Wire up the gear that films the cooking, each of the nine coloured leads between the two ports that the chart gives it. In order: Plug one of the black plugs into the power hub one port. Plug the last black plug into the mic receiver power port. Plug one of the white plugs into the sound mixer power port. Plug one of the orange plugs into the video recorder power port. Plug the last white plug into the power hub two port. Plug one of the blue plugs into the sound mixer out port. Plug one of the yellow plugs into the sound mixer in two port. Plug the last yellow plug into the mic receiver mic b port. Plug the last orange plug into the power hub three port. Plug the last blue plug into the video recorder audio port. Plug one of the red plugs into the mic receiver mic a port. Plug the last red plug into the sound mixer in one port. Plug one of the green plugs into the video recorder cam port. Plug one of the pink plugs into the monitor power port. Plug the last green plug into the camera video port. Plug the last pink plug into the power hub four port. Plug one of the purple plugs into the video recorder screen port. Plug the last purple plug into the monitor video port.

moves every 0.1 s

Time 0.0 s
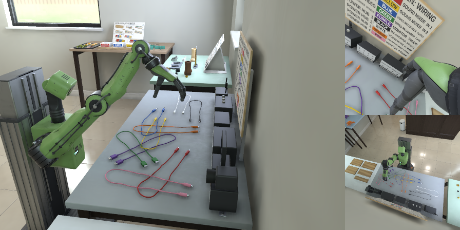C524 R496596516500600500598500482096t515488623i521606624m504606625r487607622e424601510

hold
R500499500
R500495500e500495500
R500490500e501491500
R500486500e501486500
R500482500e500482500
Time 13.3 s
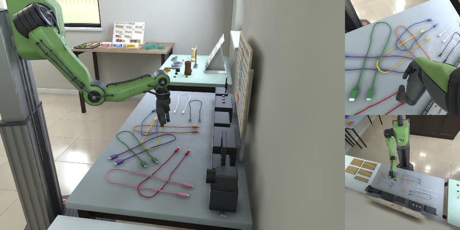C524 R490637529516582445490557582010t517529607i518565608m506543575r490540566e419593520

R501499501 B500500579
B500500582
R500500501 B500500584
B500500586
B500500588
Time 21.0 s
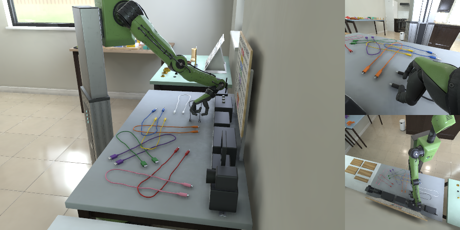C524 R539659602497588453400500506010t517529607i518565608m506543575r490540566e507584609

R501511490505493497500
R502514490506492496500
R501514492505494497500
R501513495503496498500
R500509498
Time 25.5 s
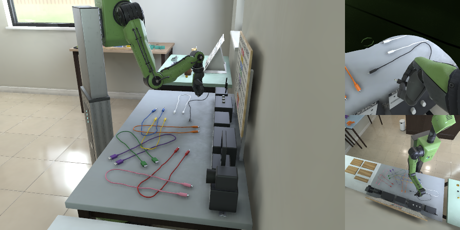C524 R542632619531573439485567573000t517535606i519555608m506546562r490543555e475603599

R496489502508539493500
R496491502508539494500t502517490i504482487
R496493501509539494500
R497495500509539494500t502514492i504485489
R497496499509538494500t502514493
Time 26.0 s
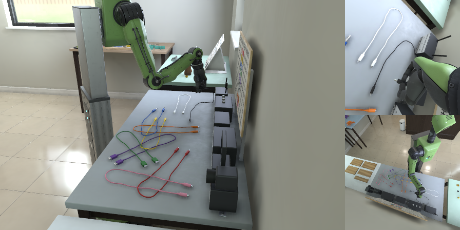C524 R539628619497581441545554572000t517535606i519555608m506546562r490543555e475603596

R498497499509538494500t502516491i504483488
R498498498510539494500t502515492i504484488
R498499497510539494500t501511495i503487492m500500499
R498500496510539495500t501510495i502488492
R497501495510539495500t501508496i502490493
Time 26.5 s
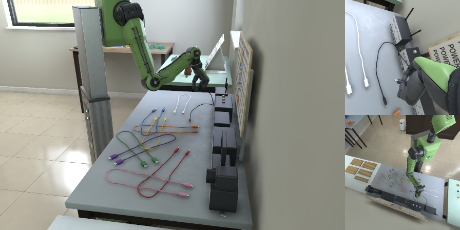C524 R537627619473591468587537532001t517535606i519555608m506546562r490543555e473603590

R497503494510539495500
R498504492510538495500m500500501
R498504491509538495500i497491494
R498505490509539496500
R497506489509539496500t504509496
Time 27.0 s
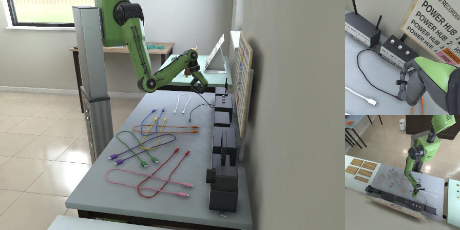C524 R535630617471596505592529473000t516534606i523554607m506546562r490543555e469603582

R496507487509539495500
R496508484508539495500t504511495i498489493
R495509482508540495500t504509496i498490494
R495510480507540495500t504510495i499489493
R495511478506539495500t503512494i502488492
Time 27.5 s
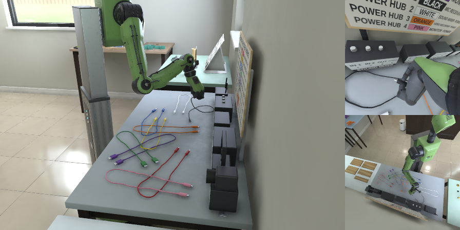C524 R534634610494594533556530423001t518534607i519555608m506546563r490543555e463602573

R495513475505539495500t502514493i503487491
R495514472504540494500t502516492i503485489
R495518467502539494500t502518491i504484488
R496523461499536495500t502519489i504482486
R501527461496528497500
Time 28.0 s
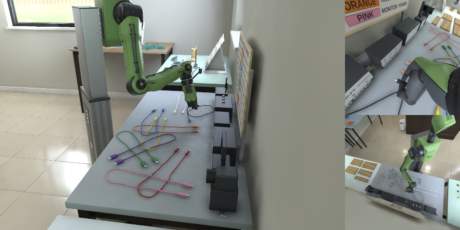C524 R533643594527591531498533405000t518535606i519555608m506546563r490543555e458600565

R512530467496516499500t502515492i503484488
R519528479497506500500
R519521489499502499500t503517491i504483487
R514513496t503519489i504481485
R507505499
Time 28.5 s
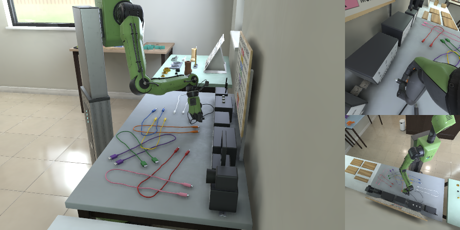C524 R540655584533592523484530406000t519535606i519555608m506546563r490543555e462599564

Rt502515492i504484488
Rt501510496i503488492m500500499
Rt501508497i502490493
hold
hold
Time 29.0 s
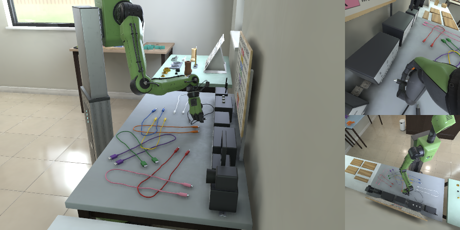C524 R541656584533592523484530406001t518534607i522555608m506546562r490543555e463599564

R507501501
R513502501499498501500
R517502501
R516502501499498501500
R512501500499498501500
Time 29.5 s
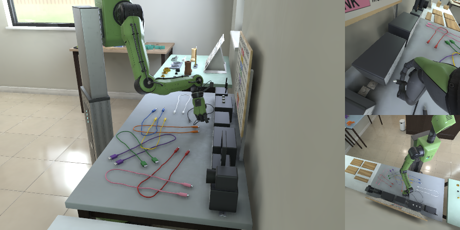C524 R547657584531592523486529405001t518534607i523554608m506546562r490543555e468599567

R507500499
R503499499
hold
Rt503509496i498490492m500500501
hold
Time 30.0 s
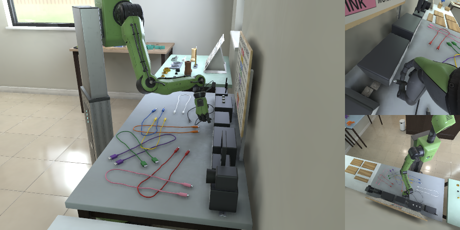C524 R549657584530593523487528405001t518534607i522555608m506546562r490543555e470599568

hold
Ri502491494
hold
hold
R500500499500501501500
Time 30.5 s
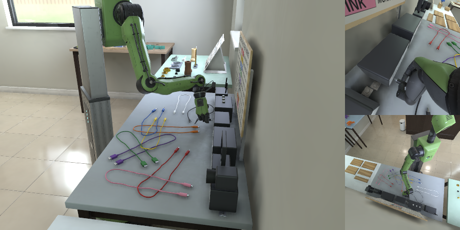C524 R549657584530592523487528405001t519534607i519555608m506546562r490543555e470599568

R501500499
R502500499499501501500
R503501499
R503500499
R503500500
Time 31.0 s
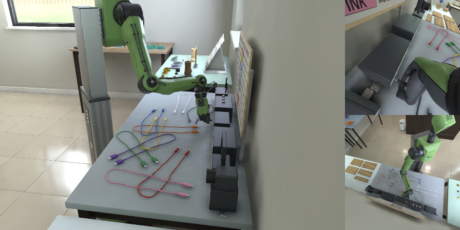C524 R550657583529593522485527405001t519534607i519555608m506546562r490543555e471599569

R503500500
R504500500500500500500t501510496i502490493
R505499500t502512495i503488492
Rt502514493i502486489
R504499501t503515492i502484487
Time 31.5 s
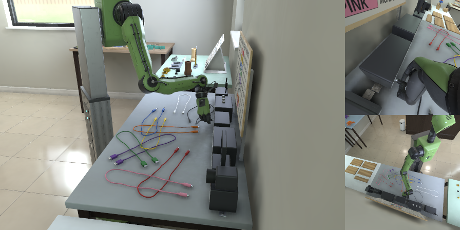C524 R550657583529593522485527405001t518535606i519555608m506546563r490543555e472599569

Rt503517491i504483487
Rt503519490i504481485
hold
hold
R504501500500499499500
